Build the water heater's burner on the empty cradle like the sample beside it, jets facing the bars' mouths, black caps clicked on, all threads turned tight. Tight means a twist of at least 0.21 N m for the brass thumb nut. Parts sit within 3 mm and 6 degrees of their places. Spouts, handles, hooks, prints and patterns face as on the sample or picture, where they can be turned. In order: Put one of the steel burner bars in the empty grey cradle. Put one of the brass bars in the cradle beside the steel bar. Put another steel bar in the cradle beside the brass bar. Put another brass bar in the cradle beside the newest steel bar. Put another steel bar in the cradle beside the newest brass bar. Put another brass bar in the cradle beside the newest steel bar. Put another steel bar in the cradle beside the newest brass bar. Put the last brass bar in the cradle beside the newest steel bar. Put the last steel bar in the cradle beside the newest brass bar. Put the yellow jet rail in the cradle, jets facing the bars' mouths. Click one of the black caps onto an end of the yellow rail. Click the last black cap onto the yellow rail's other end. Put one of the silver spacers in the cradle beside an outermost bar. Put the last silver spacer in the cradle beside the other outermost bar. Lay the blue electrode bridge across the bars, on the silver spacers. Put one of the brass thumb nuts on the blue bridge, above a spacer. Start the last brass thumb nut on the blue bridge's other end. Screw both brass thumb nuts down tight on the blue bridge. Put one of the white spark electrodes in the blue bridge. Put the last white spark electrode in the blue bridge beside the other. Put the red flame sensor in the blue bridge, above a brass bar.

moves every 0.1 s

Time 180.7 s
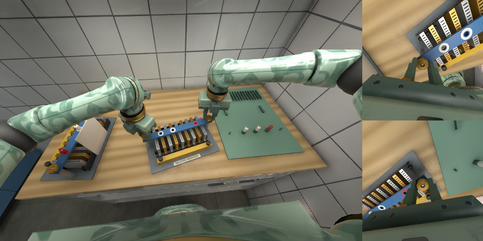C552 R529602337499600501599501485027e595531310 L463604313500600500582500443027e397561287

R499500498499549500500 L500499499500558500500
R499500498500549500500 L500499499501558500500
R499500498499550500500 L500499499501558499500
R499500498499550500500 L500499499500557500500e508518495
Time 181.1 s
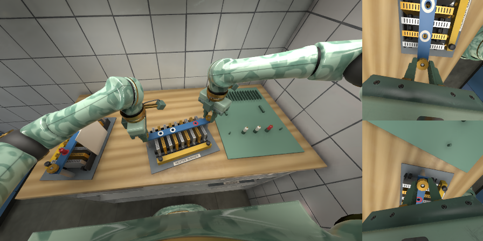C552 R529602338499600501563501422027e593526310 L463604313500600499510499401027e400569285

R499500498499544500500 L500499499501550500500
R498500498499534500500 L500499499501540499500
R497500497499528500500e482467501 L500499500500533500500
R498500497499526500500e464445499 L500499500500529500500
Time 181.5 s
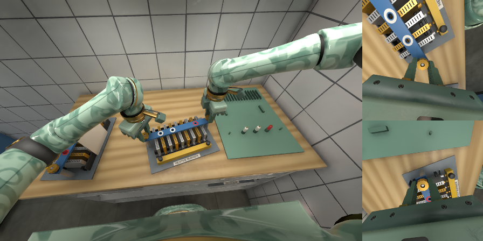C552 R529603338499600501516501401027e589518310 L463604313500600499453499412027e402574284

R499500499499517499500e471457497 L500499500501518499500
hold
hold
hold
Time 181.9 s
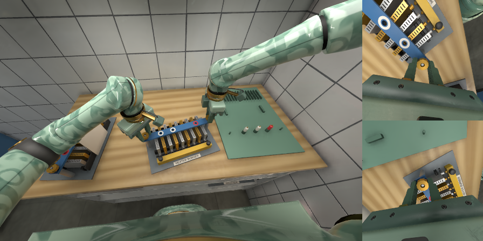C552 R529602337500600501506501400027e582507309 L464603313500600500444500417027e404575283

R499500499500499500510 L500499500500500500510
hold
hold
hold
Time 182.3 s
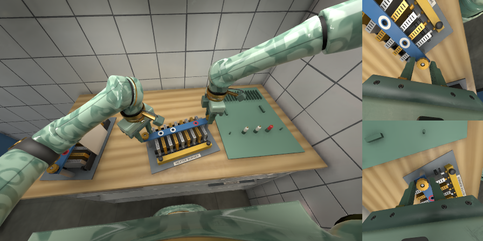C552 R529602337500600501507501400037e582507309 L464603313500600499444500417037e404575283

R500499499500487500500 L500500499500487499500
R500499499500464500500 L500500499500464500500
R500499500500448500500 L500499500500448500500e493487503
R500500500500443501500 L500499500500443500500
